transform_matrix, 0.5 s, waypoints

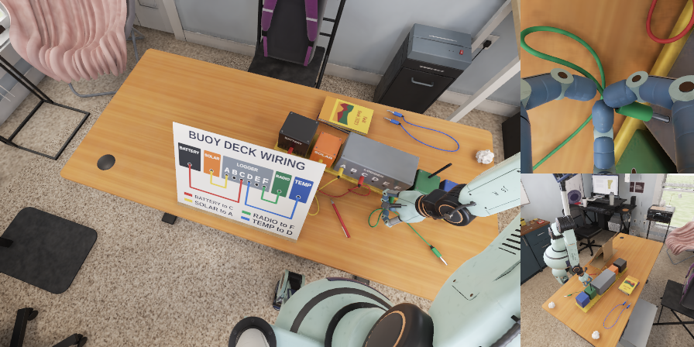R 360 -100 38, 19 23 -95, 96 -24 13, 8, tips 0 -19 133, 8 1 128, -8 1 128. Base. Head 17 66. Camera 26 228 817, 38 12 -92, 30 -96 0
matrix: 0.201 0.961 0.188 0.360 0.942 -0.243 0.233 -0.100 0.270 0.130 -0.954 0.038; gripper: 0.008; thumb: 0.000 -0.019 0.133; index: 0.008 0.001 0.128; middle: -0.008 0.001 0.128
base: 0.000 0.000 0.000
head: 0.300 1.157

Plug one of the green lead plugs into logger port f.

matrix: 0.151 0.970 0.190 0.369 0.951 -0.195 0.238 -0.101 0.268 0.145 -0.952 0.038; gripper: 0.005; thumb: 0.000 -0.018 0.133; index: -0.007 0.000 0.116; middle: 0.006 -0.001 0.116
